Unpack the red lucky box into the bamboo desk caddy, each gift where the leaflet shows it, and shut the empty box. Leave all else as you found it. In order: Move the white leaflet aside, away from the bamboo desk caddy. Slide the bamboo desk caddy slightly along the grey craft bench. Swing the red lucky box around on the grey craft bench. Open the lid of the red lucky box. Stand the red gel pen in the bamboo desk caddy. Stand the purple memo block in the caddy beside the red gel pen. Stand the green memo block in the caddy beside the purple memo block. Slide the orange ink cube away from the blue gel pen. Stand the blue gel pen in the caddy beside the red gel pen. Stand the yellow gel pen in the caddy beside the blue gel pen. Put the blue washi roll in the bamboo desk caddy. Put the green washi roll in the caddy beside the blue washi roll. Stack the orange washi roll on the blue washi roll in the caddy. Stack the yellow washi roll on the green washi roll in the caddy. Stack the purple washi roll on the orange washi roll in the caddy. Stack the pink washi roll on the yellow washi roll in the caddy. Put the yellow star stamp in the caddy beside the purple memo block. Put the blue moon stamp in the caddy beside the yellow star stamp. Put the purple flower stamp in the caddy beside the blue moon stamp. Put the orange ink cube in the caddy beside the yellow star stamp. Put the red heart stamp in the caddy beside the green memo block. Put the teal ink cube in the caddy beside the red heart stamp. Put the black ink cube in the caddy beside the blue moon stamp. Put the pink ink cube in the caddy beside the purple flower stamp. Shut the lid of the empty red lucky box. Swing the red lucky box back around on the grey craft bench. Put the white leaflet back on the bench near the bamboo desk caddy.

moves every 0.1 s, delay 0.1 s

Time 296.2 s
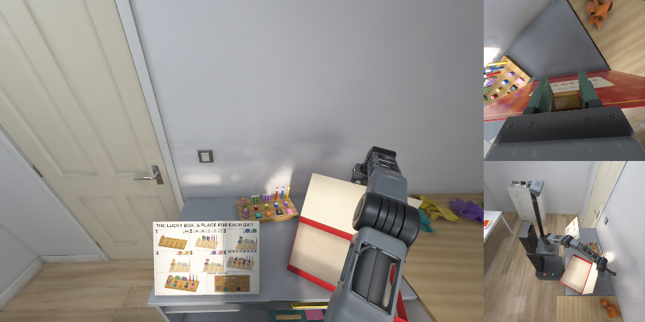C532 R633623396516593533589500455043e576575310

R500500500500500500497
hold
R500500500500500500497
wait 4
R496499492499500500500
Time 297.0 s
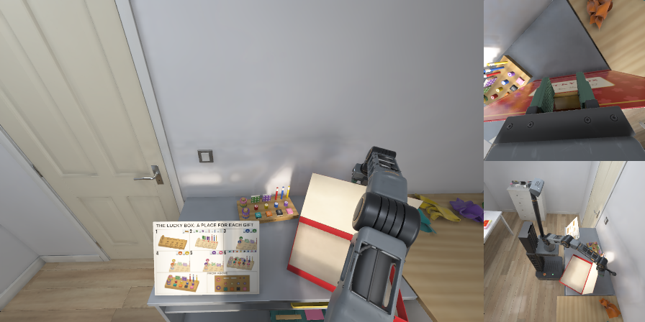C532 R633623396516593533589500455040e576575310

R491497483498500501500
R486497473497500502500
R483498467497500502500
R480499461496500502500
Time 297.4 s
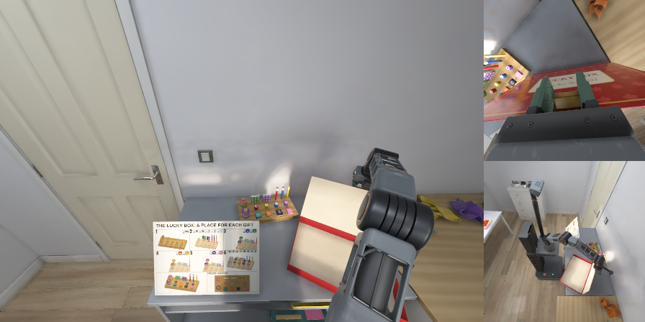C532 R627622386515594530589500455040e571564302

R478502456495499502500
R477506455495499502500
R477510455495500502500
R478514457495500502500
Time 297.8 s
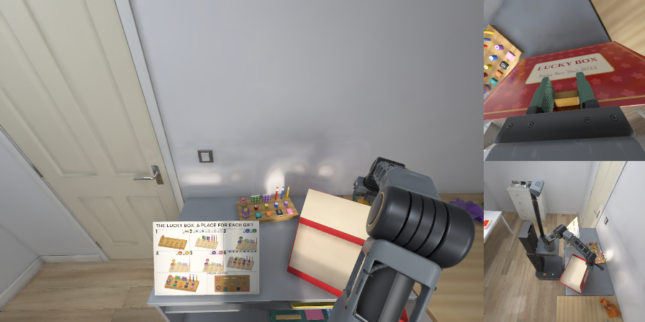C532 R619624369512596525589500455040e565555293

R478518458495500502500
R479522459494500503500
R480526461494500503500
R481530463495500502500
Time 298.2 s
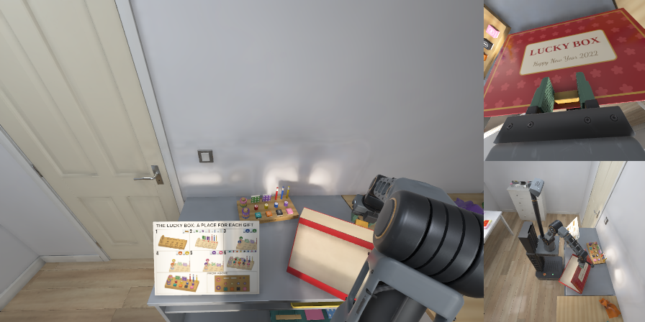C532 R609634349509598518589500455040e557548281

R482533465495500502500
R484536468495500502500
R485538471494500502500
R487541474494500503500
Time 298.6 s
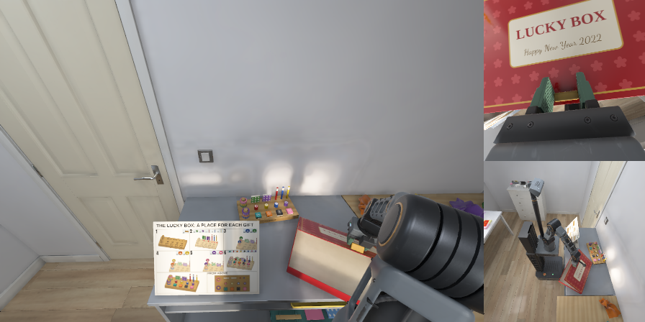C532 R603647337506599513589500455040e556547278

R488543477495500503500
R490545480495500502500
R491545483495500502500
R493541487496500502500
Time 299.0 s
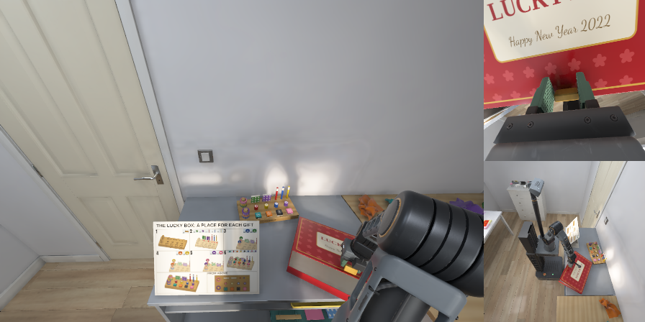C532 R597669326502600505589500455040e563551285

R495535490496500501500
R497528494497500501500
R498523496497500501500
R499518498498500501500
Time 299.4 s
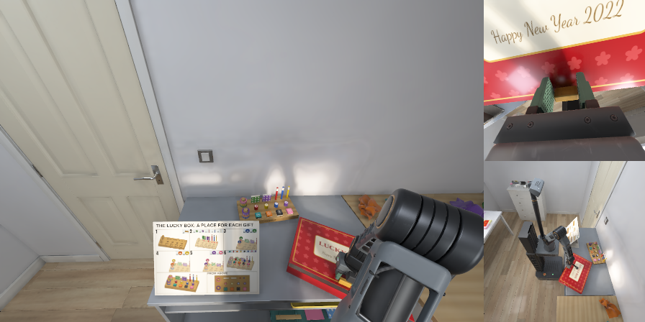C532 R596682323501600501589500455040e569557292

R499513498
R500507499499500500500
hold
hold
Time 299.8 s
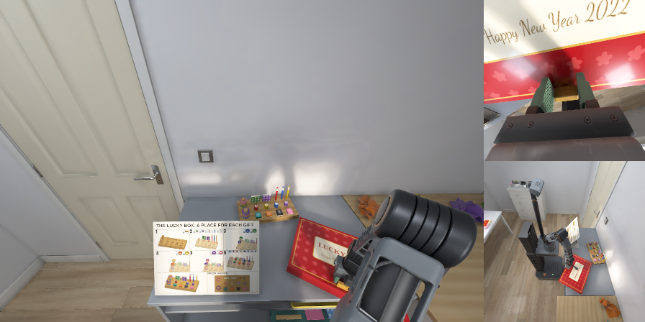C532 R596686323500600500589500455040e571559295

hold
R500499500500500500516
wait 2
R500500500
hold
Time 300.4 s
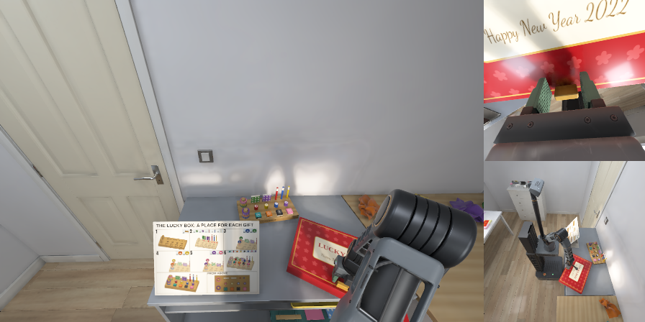C532 R596685323500600500589500455056e571559295

hold
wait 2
R499500499495500502500
R499499497490500505500
R499499496486500507500
